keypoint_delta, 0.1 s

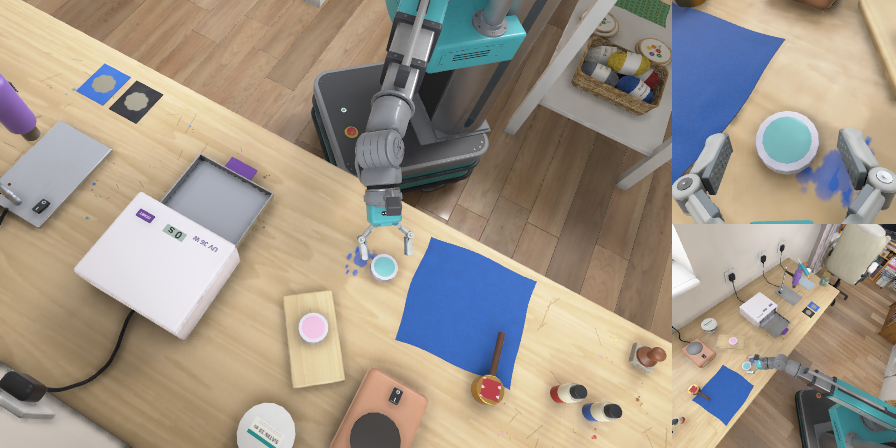R 166 788 285, 12 48 -87, -99 1 -13, 70. Camera 827, 8 91 40, 100 -9 0

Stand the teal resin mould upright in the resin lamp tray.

R502501501499500501499500501
